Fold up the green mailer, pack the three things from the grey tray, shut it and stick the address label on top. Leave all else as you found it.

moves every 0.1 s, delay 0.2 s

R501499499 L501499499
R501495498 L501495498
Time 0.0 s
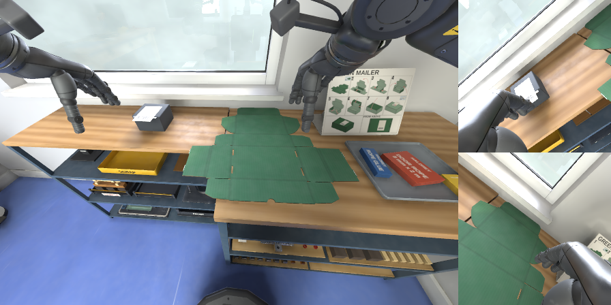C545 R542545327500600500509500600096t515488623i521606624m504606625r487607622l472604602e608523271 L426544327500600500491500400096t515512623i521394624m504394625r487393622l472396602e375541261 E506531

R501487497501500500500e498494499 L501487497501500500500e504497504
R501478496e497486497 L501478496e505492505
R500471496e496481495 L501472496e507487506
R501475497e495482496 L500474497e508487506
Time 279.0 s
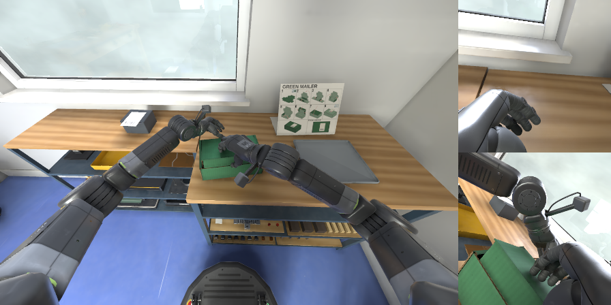C547 R501603339474591531441459570051t515514624i521580626m504580625r487581622l473583610e597599282 L494612384569571513518500402047t515484625i522422626m504423625r487422622l473420609e416591292 E500542

R500503498492500493500t500498500 L494489500503499501500
R500505498492500493500i499496500 L482473502508499503500t500500499
R499505498490500492500 L469464500512498505500t500499500e474488492
R498507499488500489500i499497500 L458469493515498506500
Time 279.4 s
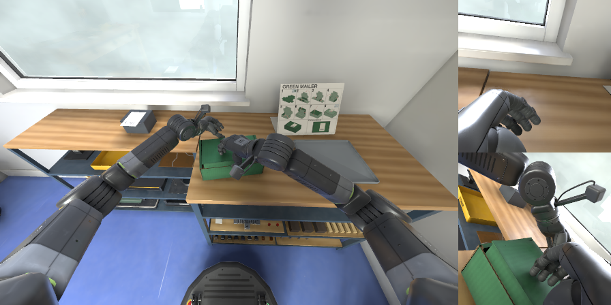C547 R502605338483596520438473574051t515514624i521579625m504581625r487581622l473583610e594596286 L491607384568571517519506402048t515485624i522422626m504423625r487422622l473420609e414590291 E500542

R498507500489500490500i500498500 L453480484515498506500
R499506499493500494500 L451489479515498506500
R500503499497500497500i501502500 L451493477515498506500
Ri501503501m500499501 L452495476515498506500
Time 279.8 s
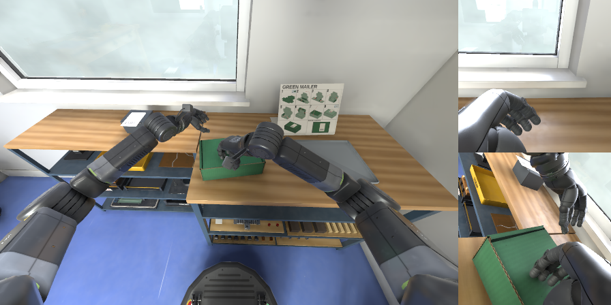C547 R502607338494600507436491576050t515514624i520577625m504581625r487581622l473583610e589592292 L473598380561572534520528406046t515484624i522422626m504423625r487422622l473420609e399589282 E500542

R501497498i501503501 L452496476515498507500e465499458
R501484499i501503501 L452496477515498507500e468496457
R502473501500495501500m500497500 L452496477515498506500
R506470504501488502500m500499500 L451495476515498506500
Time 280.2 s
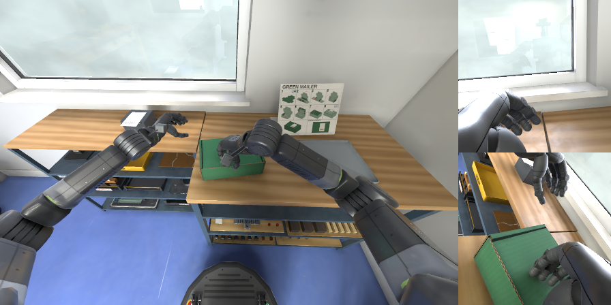C547 R502603337496600506435493576051t515513624i521580626m504580626r487581622l473583610e588590293 L449596370551567554519552417046t515484624i522422626m504423625r487422622l473420609e384589264 E500542

R512479509501483503500m500500499 L453497476515498506500
R518488515501481503500m500501500 L452499478515498506500
R521495518501481503500 L452502479515498506500
R523499520501481503500 L451505481516497506500
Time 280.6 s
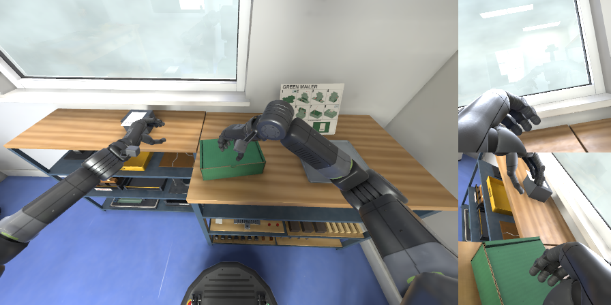C547 R506597341492600505421490561051t515513624i522580626m504580625r487581622l473583610e593585294 L432595363545559567516568429046t515484624i522422626m504423625r487422622l473420609e377590244 E500542

R524500520501480503500 L450508481516497506500
R524500520501480503500 L448510481516497506500
R523500520501481503500 L448510481516497507500
R523500521502481503500 L448511481516497507500
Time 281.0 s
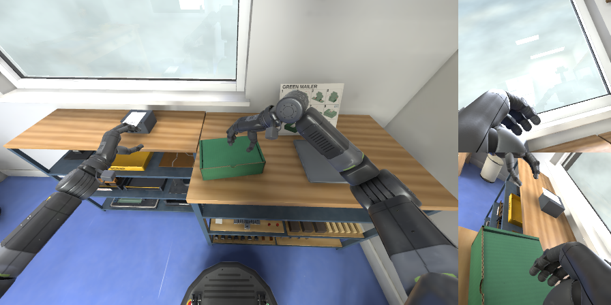C547 R515597350487599503408486536052t515513624i522580626m504580626r487581622l473583610e596584293 L411597355538547580511583446046t515484624i522422626m504423625r487422622l473420609e382602228 E500542

R523500520502480503500 L448511482517497506500
R524500521502480502500 L448511482517497506500e525524500
R524501521501480502500 L460509485513497504500
R523500521501481502500 L480504492507498502500
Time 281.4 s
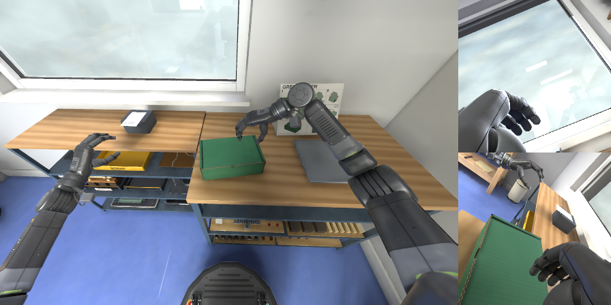C547 R524597358482598501402482510052t515513624i522580626m504580626r487581622l473583610e592580297 L389601348531530590504594467046t515484624i522422626m504423625r487422622l473420609e392612223 E500542

R518500515501485502500
R510499507501492501500
R504499501
hold
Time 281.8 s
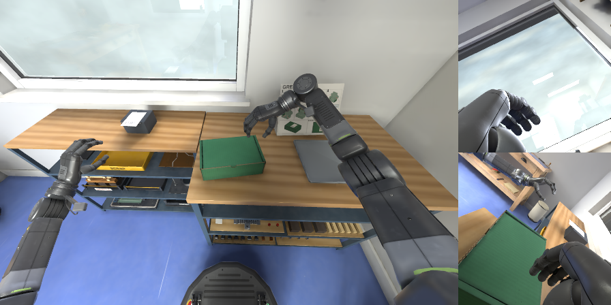C547 R531597365479598497403479489052t515513624i522580626m504580626r487581622l473583610e586574301 L384602346529525592502596473046t515484624i521422626m504423625r487422622l473420609e394614224 E500542

hold
hold
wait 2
R502498499 L501498500
hold
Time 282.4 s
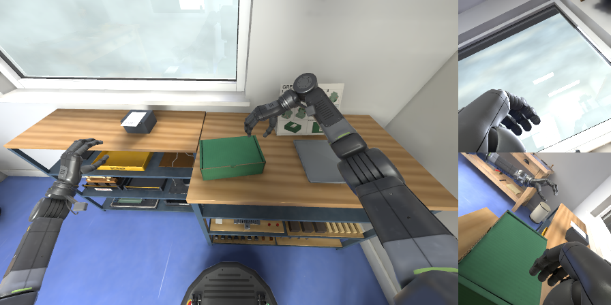C547 R531597365480598498403479489052t515513624i522580626m504580626r487581622l473583610e586574302 L384602346529525592502596473046t515484624i522422626m504423625r487422622l473420609e394614224 E500542

hold
hold
B501504496
B504516484
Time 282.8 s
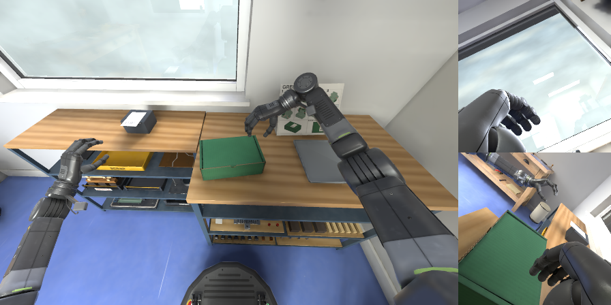C547 R531597365480598498403479489052t515513624i522580626m504580626r487581622l473583610e586574302 L384602346529525592503596473046t515484624i522422626m504423625r487422622l473420609e394614224 E500542

B508530469
B511540459
B511540460
B509533467
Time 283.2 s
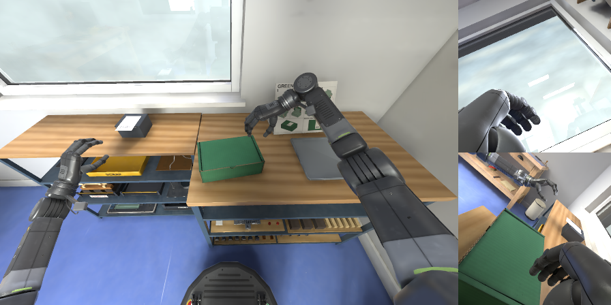C547 R530597365480598498403479489052t515513624i522580626m504580626r487581622l473583610e586574303 L383602346529525592503596473046t515484624i522422626m504423625r487422622l473420609e396614222 E500542

B505519481
hold
hold
hold
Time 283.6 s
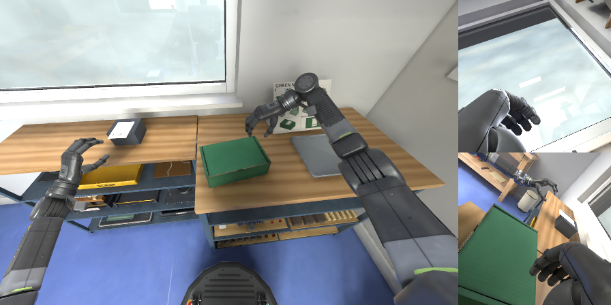C548 R532597365480598498403480489052t515513624i522580626m504580626r487581622l473583610e588574301 L385602346529525592503596473046t515484624i522422626m504423625r487422622l473420609e396614223 E500542

hold
hold
R498499500
hold
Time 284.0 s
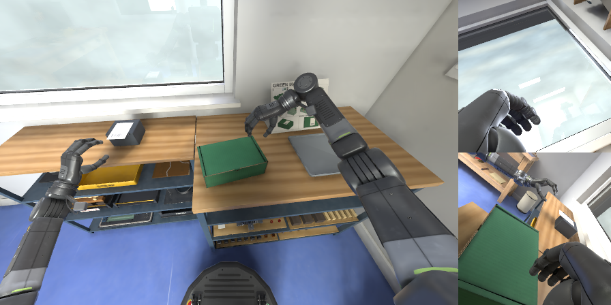C547 R531597365480598498403479489052t515513624i522580626m504580626r487581622l473583610e586574302 L384602346529525592503596473046t515484624i522422626m504423625r487422622l473420609e394614224 E500542

hold
hold
hold
Rt500503500i499496500m500496500r500496500l500498500 L497508520t500497500i499505499m500504500r500503500l500504500
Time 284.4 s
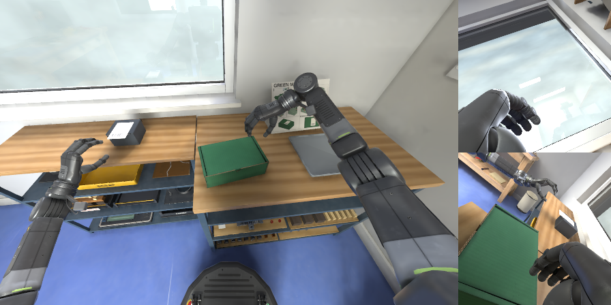C547 R531597365479598498403479489052t515513624i522580626m504580626r487581622l473583610e585574302 L384602346529525592502596473046t515484624i522422626m504423625r487422622l473420609e394614224 E500542

Rt500505500i499494500m500495500r500495500l500497500 L493516540t500495500i500507499m500505500r500505500l500506500
Rm500495500r500495500l500497500 L493517551m500505500r500505500
Rt500504500i500493499m500495500r500494500l500497500 L494513548t500496500i500504500m500505500r500505500l500505500
Rt500504500i500493499m500495500r500494500l500497500 L496506539t500496500r500504500
